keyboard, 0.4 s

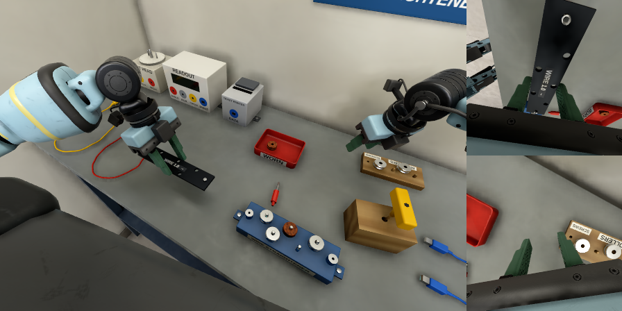R 332 400 376, -7 94 33, 98 0 19, 44. L -142 395 314, 29 94 -18, 51 1 86, 43. Base. Camera 485, 0 76 65, 100 0 0

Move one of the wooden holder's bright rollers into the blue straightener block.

R> d60 f15 s17 q6 L> x12
